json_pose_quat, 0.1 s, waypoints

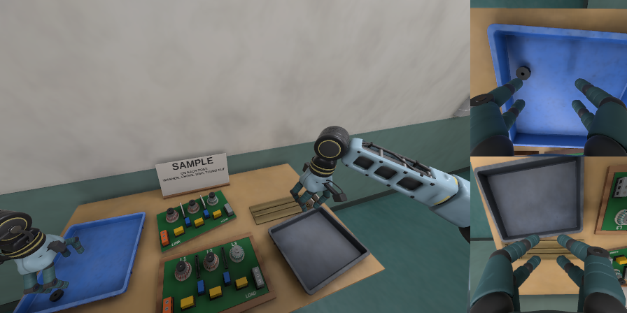R 415 -304 176, 0 0 -100, -10 100 0, 24, tips 19 -20 131, 19 20 131, -19 20 131, -19 -21 131. L 411 439 56, 0 0 -100, 100 10 0, 74, tips 19 46 130, 19 -45 130, -19 -45 130, -19 45 130. Base. Camera 139 -16 590, 80 -15 -58, -19 -98 0
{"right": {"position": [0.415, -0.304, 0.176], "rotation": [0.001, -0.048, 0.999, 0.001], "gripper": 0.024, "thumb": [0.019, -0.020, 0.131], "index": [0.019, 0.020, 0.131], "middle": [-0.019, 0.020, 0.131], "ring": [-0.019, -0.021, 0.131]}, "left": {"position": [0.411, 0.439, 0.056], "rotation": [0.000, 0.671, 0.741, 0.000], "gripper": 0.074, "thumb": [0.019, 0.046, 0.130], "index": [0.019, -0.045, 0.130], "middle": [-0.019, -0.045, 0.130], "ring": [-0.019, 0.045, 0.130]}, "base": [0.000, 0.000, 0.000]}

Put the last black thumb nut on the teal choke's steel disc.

{"right": {"index": [0.019, 0.021, 0.131]}, "left": {"position": [0.402, 0.442, 0.055], "rotation": [0.000, 0.514, 0.858, -0.001], "gripper": 0.039, "thumb": [0.019, 0.027, 0.112], "index": [0.019, -0.027, 0.111], "middle": [-0.019, -0.027, 0.111], "ring": [-0.019, 0.027, 0.111]}}
